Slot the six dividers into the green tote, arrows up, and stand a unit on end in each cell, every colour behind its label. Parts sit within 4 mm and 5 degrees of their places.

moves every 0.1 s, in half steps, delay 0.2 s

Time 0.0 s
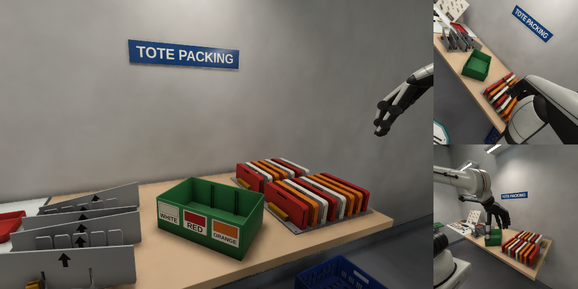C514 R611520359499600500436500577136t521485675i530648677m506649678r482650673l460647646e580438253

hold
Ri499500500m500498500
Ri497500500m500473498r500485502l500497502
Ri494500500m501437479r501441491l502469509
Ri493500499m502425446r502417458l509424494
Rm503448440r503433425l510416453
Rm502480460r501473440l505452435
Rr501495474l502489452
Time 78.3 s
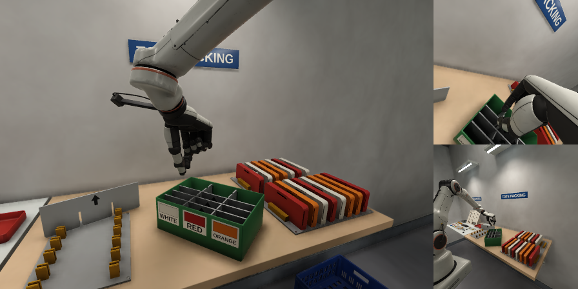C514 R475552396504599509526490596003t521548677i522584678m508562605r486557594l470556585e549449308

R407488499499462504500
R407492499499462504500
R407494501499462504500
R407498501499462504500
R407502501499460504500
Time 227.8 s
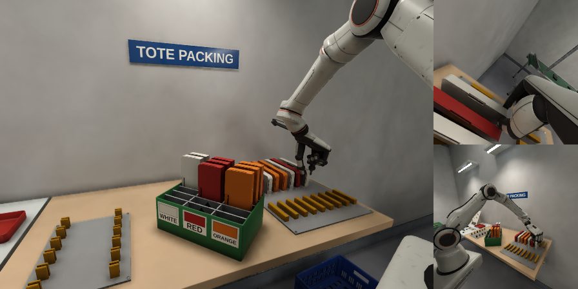C514 R598581465501600501594499534005t521546676i523584678m509562599r486557588l470556579e581460363

R494420513512500504500
R490410525513500504500m500501497r499501497l500501498
R481412543515500507500
R477426555515500507500m500501498r499502499
R472442568513500506500
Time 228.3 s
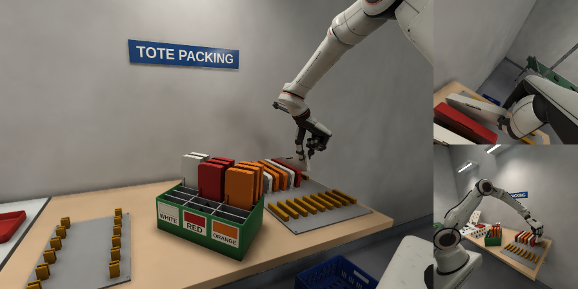C514 R596565469498600509594499535005t521546676i523584678m509562594r486558583l470558575e582453356

R469454576513498504500
R472466572513498504500
R474470558512500504500
R484458538508500503500
R490440521
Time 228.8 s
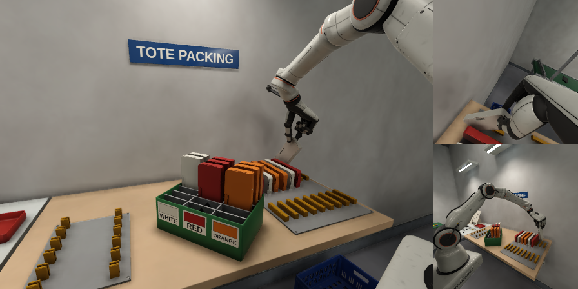C514 R588550490493597522594499535006t521546676i523584678m509563592r486559582l469558575e580458361

R497434508504500501500
R497446504
R500468500
R500488498
hold
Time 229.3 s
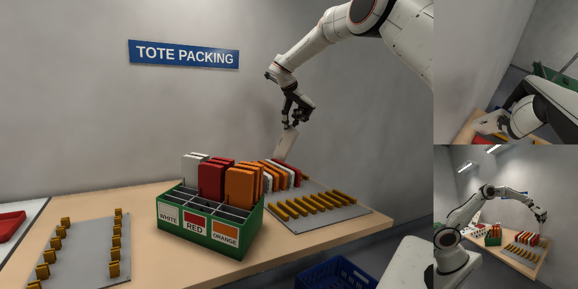C514 R586536495492597525594499535006t521546676i523584678m509563592r486559582l469558575e579459362

hold
R499468496t501509498i501493498
R495438493t502517495i502485495m500499501
R486410487500496498500t503525492i504477491m500499500
R475402480498494498500t503525492i504476491m500500498r500501498l500501499
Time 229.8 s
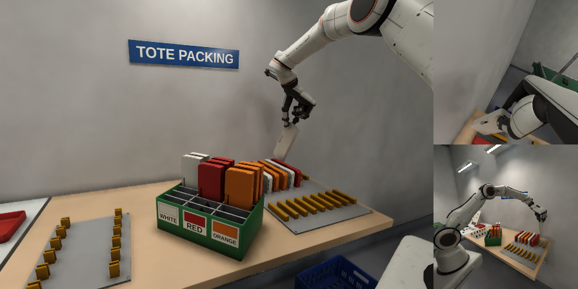C514 R585532495492596525594499535005t521547676i523584678m509563592r486559582l469558575e579459362

R465402470496494497500i504475491m500501497l500501498
R454408462495494495500r500501498
R443418454493490495500t502525491m500501498r500501498
R434430448493490495500
R428440443493488495500
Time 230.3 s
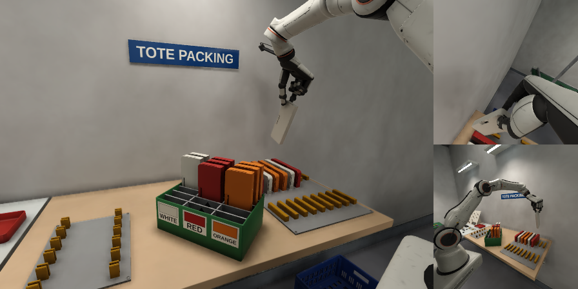C514 R576507488493597522592497540004t521548676i522584678m509564590r486560580l469559573e577453356

R425448441491488492500
R423456438491488492500
R419462438491486492500
R418468433491486494500
R416472433491486494500
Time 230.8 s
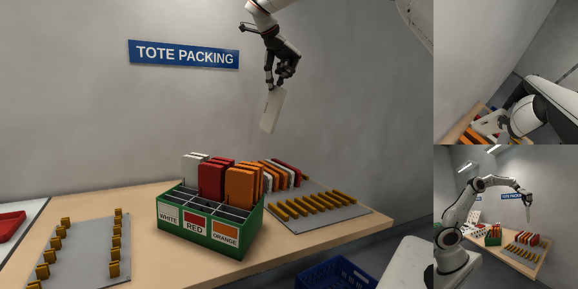C514 R556492472498599515586494550004t521548676i522584678m510564589r486561580l469559573e571448347

R416478433491486492500
R416482433489486492500
R416484433489486492500
R416488433491486492500
R414490433491486494500
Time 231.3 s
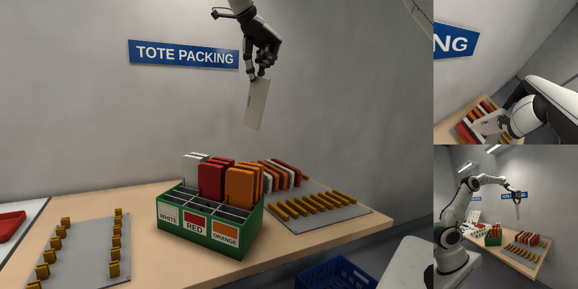C514 R534485454503600508578493562004t521548676i522584678m510564589r486561580l469559573e564444339

R414492433489486494500
R416494433489486492500
R416496433489484492500
R416496433491484492500
R416500435491486492500
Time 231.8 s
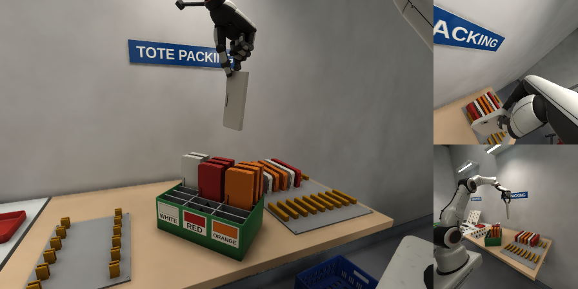C514 R510483435510599501569492572004t521548676i522584678m510564589r486561580l469559573e555446335

R416504433491486494500
R416508433489486494500
R416514433489486492500
R417524437491486492500
R432538446493488495500
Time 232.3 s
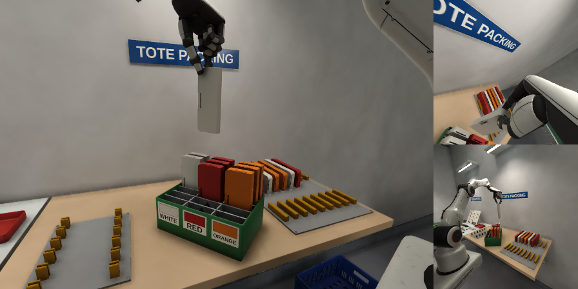C514 R487483417517598495558494581004t521548676i522584678m510564589r486561580l469559573e542452332

R447548455492492497500
R470548473494494497500
R488544488
R501524496
hold
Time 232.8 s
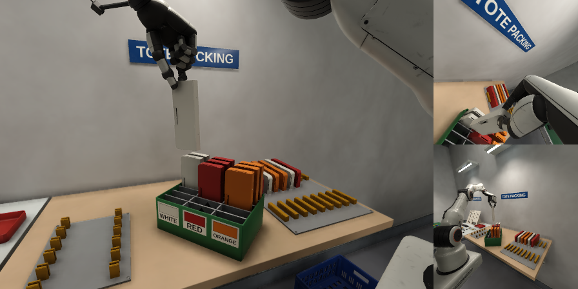C514 R472495405524597492550495587004t521548676i522584678m510564589r486561580l469559573e532460330

hold
R504498501
hold
R506498501
R508498501
hold
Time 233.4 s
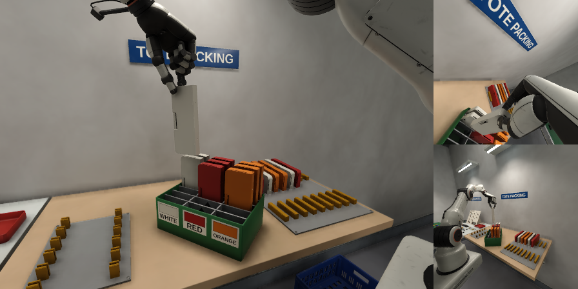C514 R471497405523597492550496587004t521548676i522584678m510564589r486561580l469559573e532459329

hold
hold
R503512494506500503500
R500528490512500504500
R498536486511500506500
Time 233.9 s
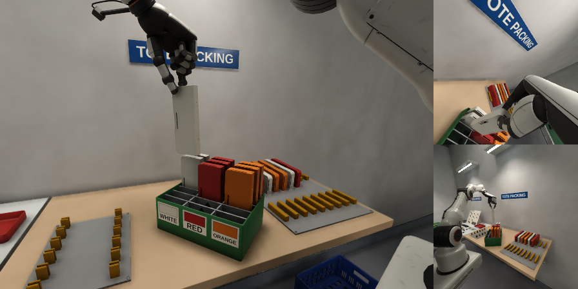C514 R472497405523597491550496586004t521548676i522584678m510564589r486561580l469559573e533458329

R498542488511500506500
R501556492
R503570496
R504572501
R504564501
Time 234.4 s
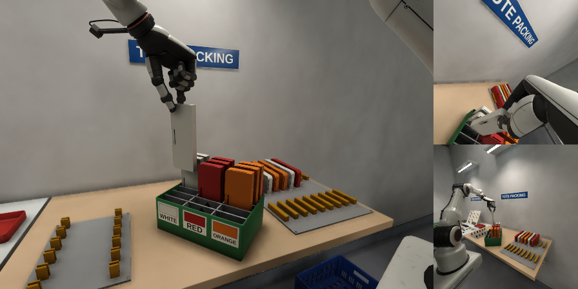C514 R471511403519598500550490586004t521548676i522584678m510564589r486561580l469559573e538451324

R504548499
R502532498
R502522500
R504520501
R504512501
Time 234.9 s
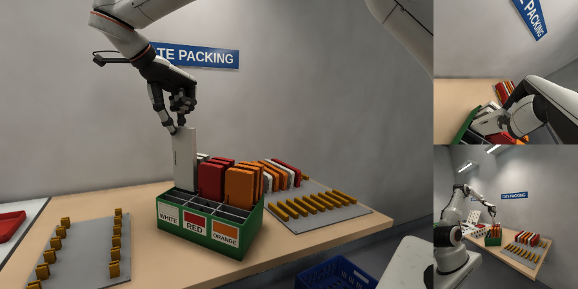C514 R471526403519598500551490586004t521548676i522584678m510564589r486561580l469559573e537452324

hold
hold
R504498499
hold
hold
hold
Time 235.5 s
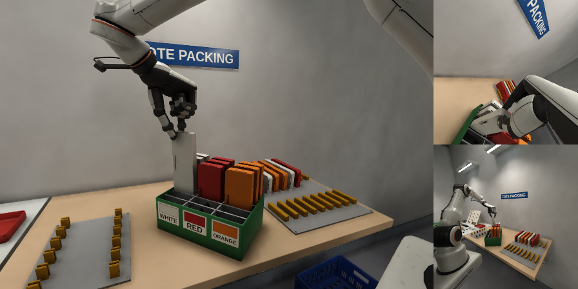C514 R471529403519598500551490586004t521548676i522584678m510564589r486561580l469559573e537452324

hold
R502516498
R502538498500498500500
R502552498
R504552499
R504548499
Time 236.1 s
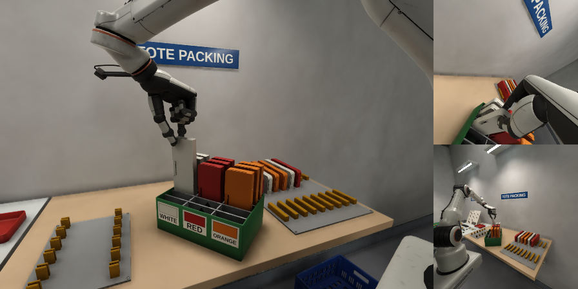C514 R471533403519598500550490586004t521548676i522584678m510564589r486561580l469559573e537452324

R504538499
R502532500
R502528500
R504520499
R504512499
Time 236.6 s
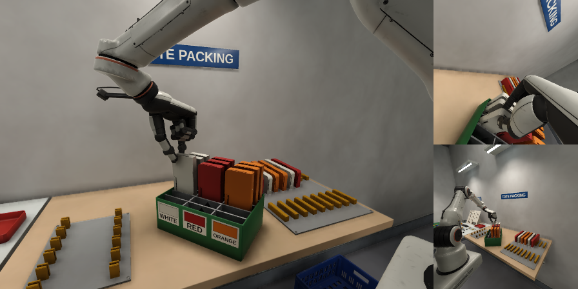C514 R471546403519598500550490586004t521548676i522584678m510564589r486561580l469559573e534455326

R502506500
R502502500
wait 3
Rt504524492
hold
hold
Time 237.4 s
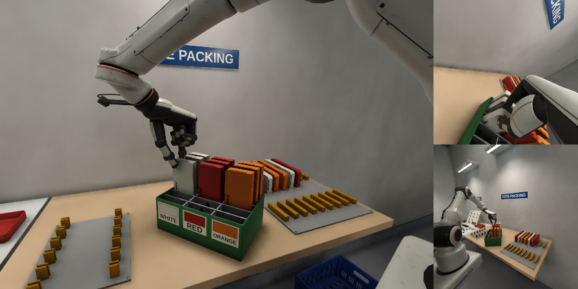C514 R471550402519598500550490586004t521548676i522584678m510564589r486561580l469559573e534456326

R502498498
hold
hold
R502500500
hold
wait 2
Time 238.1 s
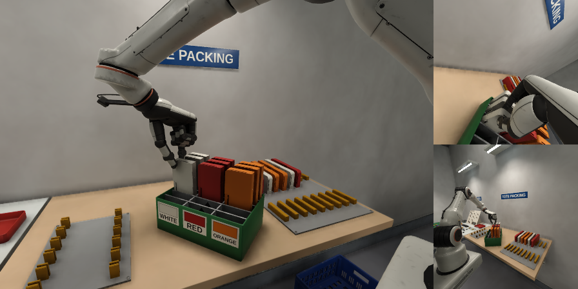C514 R471550402519598500550490586004t522548676i522584678m510564589r486561580l469559573e534456326

Rt502522493i504478492
R502498498t502515495i503484494l500500499
Rt501511497i502488496
Rt501509498i501491497
Rt501507498i501493498
Rt501506498i501494498l501500501
Rt501505499i501495499m500499501r500500501l501500502
Rt501504499i500496499m500499503r500499502l501499503
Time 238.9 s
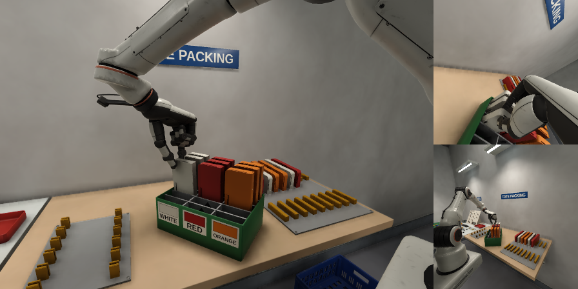C514 R471550402519598500550490586006t521547676i523584678m510564589r486561579l468559572e533456326

Rt501503499i500497499l501499502
R502498498t500501500i500499500m500501500r500500499l500500499
Rt500499500i501500500m500501498r500501498
Rt500499500i500501500
Rt500498500i500501500
Rt500498500i499502500
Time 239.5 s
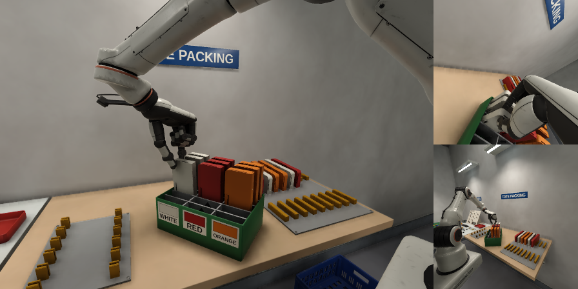C514 R471550402519598500550490586007t521546677i522586678m510564591r486560581l469559573e533456326

hold
Ri499502500m500499503r500499502l501499502
Rm499501505l500499502
Rm499500507r500498508l501498507
Rm500499505r499499506l501499505
R502498498m500499503r499500505l501500504
Rm500500503r500500503l501500502
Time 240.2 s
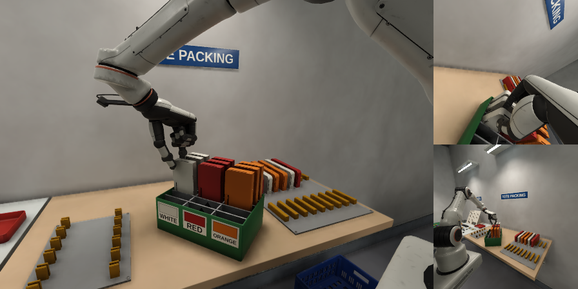C514 R471550402519598500550490586012t521544677i522589679m509564593r486560582l468558575e533456326

R502498498m500500503l501500502
Rm500500503r500499502l500500502
Rm500500503r500499502l500500502
Rm499500503r500500503
Ri500500499m499500503r500500503l501499502
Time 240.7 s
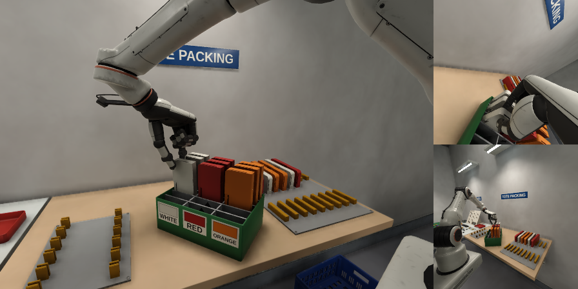C514 R471550402519598500550490586011t521544677i522589679m509563601r486558591l469557582e533456326

R502492500m500500503r500499502
R504484501
R506482503m500499502l500500501
R506486503
R505490505
R505488505l501500500
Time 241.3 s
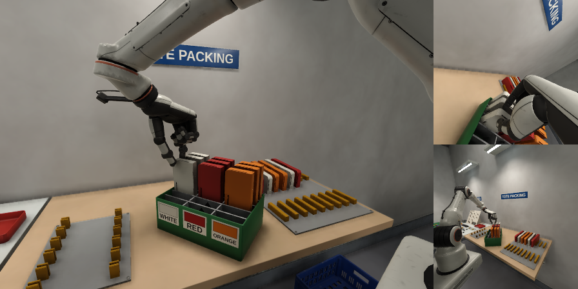C514 R471548402519598500550490586011t521544677i522589678m509562605r486557594l469556584e534455326

R506472503502500500500m499500500
R510454504t500503500i500499500
R527450511500504500500t500505500i500497500
R547456522500508502500i501497500
R569468534499510504500i501497500
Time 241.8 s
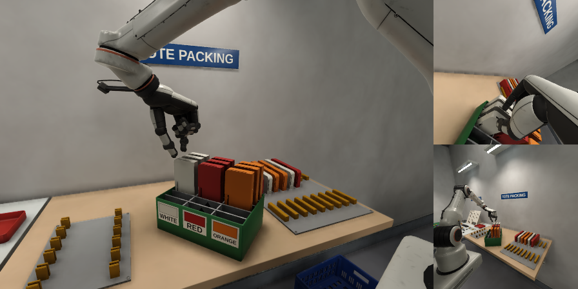C514 R473540404519598501550489586009t521545677i522589678m508562606r486557594l470556585e536453325

R586474541501514504500t500502500i500499500m499500498r500500499l500500499
R594486544502516502500t500501500m499500500r500500501l500499500
R594494544502516502500t500501500i500499500m499500500r500501500l500499500
R594498546502516502500t500502500m500500498r500501498l500500498
R594500546504516503500t500501500i500501500m499500500r499500500l500501500
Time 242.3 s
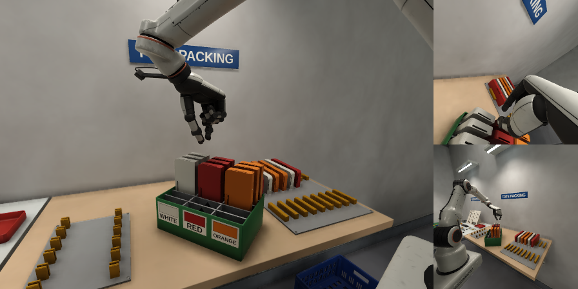C514 R493534414516599500560491579003t521549677i523586678m507562605r486557594l470555584e547446326

R594504544504516503500t500499500i501500500r500500501
R594504544502516502500t500498500
R594504544502516502500l501500501
R594504546504516503500m499500500
R594506544504516503500
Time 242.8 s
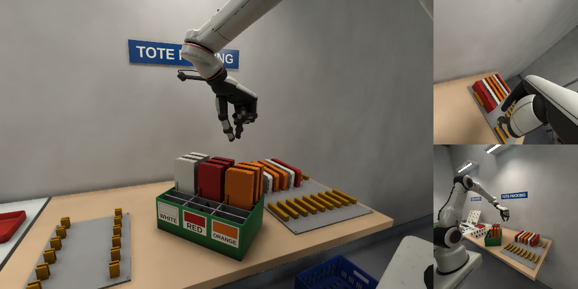C514 R516535425512599499571492570003t521549677i525585678m507562605r486557594l469556584e557442329

R594506544502516502500
R592508544502516502500i501500500m499500500
R592510544504514503500
R592514544504514503500m499500500
R590516543502516502500m499500500
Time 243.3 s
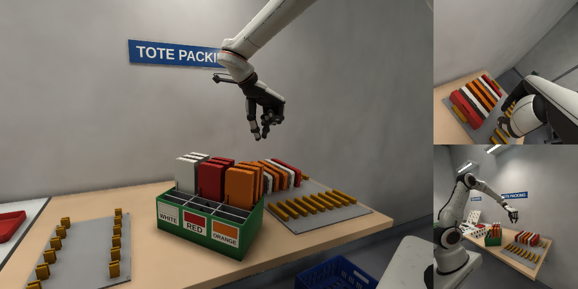C514 R541537438508600498581494558003t521549677i525584678m506562605r486558594l470556585e566441334

R590522543502516502500
R590526543504514503500i501500500m499500500
R586532541504514503500m499500500
R583538538504514503500m499500500
R577550535504514501500m499499500
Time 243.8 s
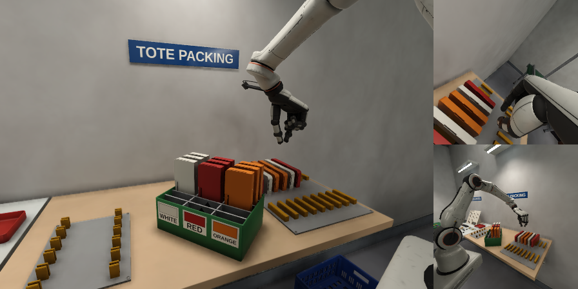C514 R568544452504600499589497545003t521549677i527584678m504562606r486558594l470556585e572444342

R570560532504512501500m498499500
R555574525504510501500i501501500
R539580519502506500500
R521570508502504500500m498500499
R506550501i501501500
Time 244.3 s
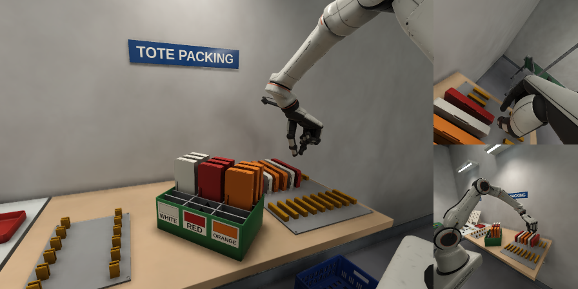C514 R587561461501600500594499534002t521549677i528582677m503562606r486558594l470556585e577451353

R498524498
Ri501501500m498500500
hold
Ri500503501
R500498498i501501500
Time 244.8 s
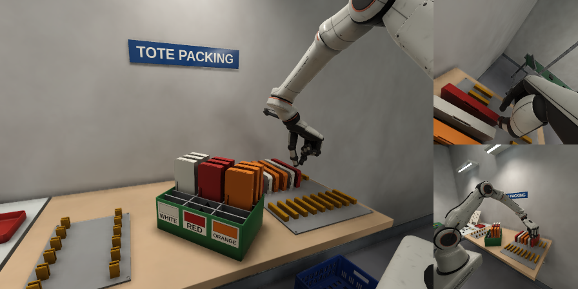C514 R588570462501600500594499533002t521549677i530581677m501562606r486558594l470556585e577455358

Ri500503501
R498498498
R499498496i500501500r500499499
R499498496i500501500
Ri500501500r499499499
Ri500501500
Ri499503501
Rt500496500i499507501
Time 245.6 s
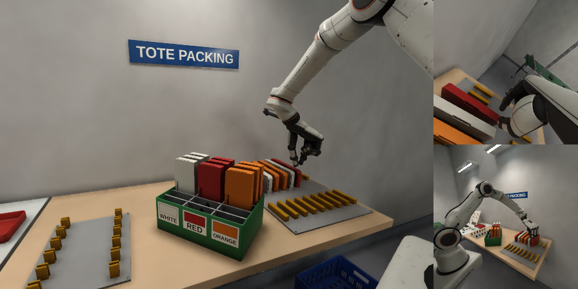C514 R588570462501600500594498533002t521549677i531582677m501562606r485558594l470556585e577455358

hold
hold
hold
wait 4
R500470498
R500444498
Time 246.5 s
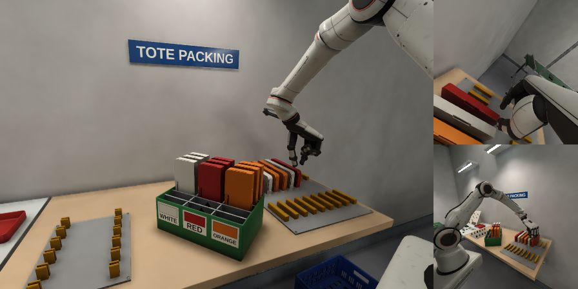C514 R588570462501600500594499533008t521545677i531587678m501562606r485557594l470556585e577455358

R500438498
R500452498
R500472498
R500488498
hold
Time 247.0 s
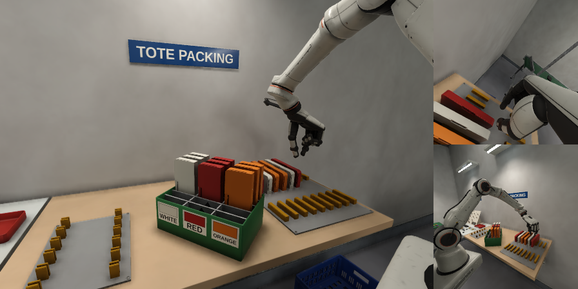C514 R588560462501600501594499533009t521545677i531587678m501562606r485557594l470556585e578452354

hold
Rt500498500i501503501m498500499
Rt499485503i503515504m498500511
Rt500467504i506535505m499513541
Rt500451499i510549499m500553565r499500500
Rt501461497i505539496m496577554
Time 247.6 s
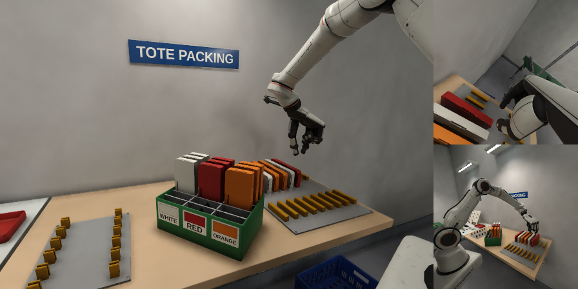C514 R588558462501600500594499533016t521540677i533593680m501561609r485557594l470556585e578451354

Rt500474495i501524495m497558524
Rt500488497i497510497m505536503
Ri497504499m505516500
Ri497501500m505509500
hold
